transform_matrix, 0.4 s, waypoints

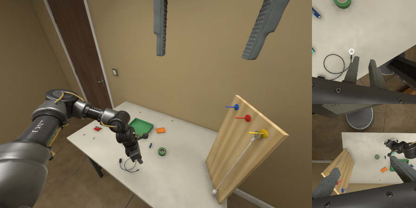R 316 8 1541, 0 0 -100, 0 100 0, 110. L 440 208 958, 5 -25 -97, -82 -56 11, 22. Base. Head 16 32. Camera 136 25 1552, 81 24 -53, 28 -96 0
right matrix: -1.000 0.000 0.000 0.316 0.000 1.000 0.000 0.008 0.000 0.000 -1.000 1.541; gripper: 0.110
left matrix: 0.567 -0.822 0.047 0.440 -0.790 -0.559 -0.253 0.208 0.234 0.106 -0.966 0.958; gripper: 0.022
base: 0.000 0.000 0.000
head: 0.282 0.559

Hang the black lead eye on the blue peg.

right matrix: -1.000 0.000 0.000 0.316 0.000 1.000 0.001 0.008 0.000 0.001 -1.000 1.541
left matrix: 0.624 -0.781 0.010 0.440 -0.780 -0.624 -0.043 0.244 0.040 0.019 -0.999 0.881
